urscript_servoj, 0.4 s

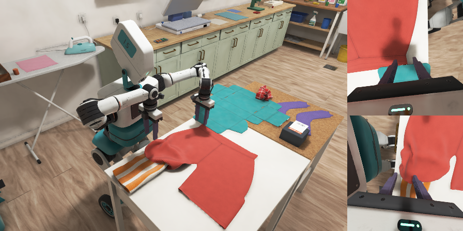R joints 139 33 -101 125 -46 82 5, 271 -95 272, 0 1 -100, 98 -18 0, 55. L joints 106 61 -88 119 105 -100 -40, 378 256 200, 0 0 -100, -98 17 0, 55. Torso joints 202. Base. Camera 903 -832 1099, -45 67 -59, 82 58 3
servoj([2.4314, 0.5737, -1.7660, 2.1815, -0.8105, 1.4259, 0.0870]) # right
rq_move(145) # right
servoj([1.8429, 1.0576, -1.5344, 2.0745, 1.8254, -1.7415, -0.7035]) # left
rq_move(145) # left
set_torso([0.202])
set_base([0.000, 0.000, 0.0000])

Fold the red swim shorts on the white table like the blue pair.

servoj([1.8038, 1.0754, -1.5977, 2.1086, 1.7608, -1.6638, -0.7038]) # left
set_base([0.000, 0.000, -0.0004])
